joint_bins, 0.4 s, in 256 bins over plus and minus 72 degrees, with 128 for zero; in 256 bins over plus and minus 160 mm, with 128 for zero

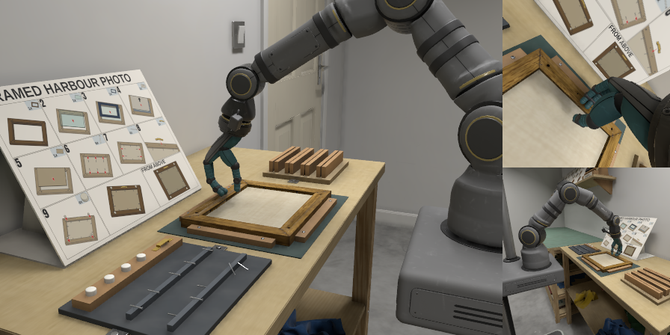R joints 28 36 29 91 -22 41 8, 538 -39 43, -35 0 -94, 94 0 -35, 22, tips 13 22 105, 17 57 105, 4 56 105. Torso joints 539. Base. Camera 114 805 352, 39 -88 -27, -91 -40 0

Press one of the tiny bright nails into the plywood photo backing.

130 122 131 124 132 138 125 71 128 128 128 128 128 128 128 128 128 128 128 128 128
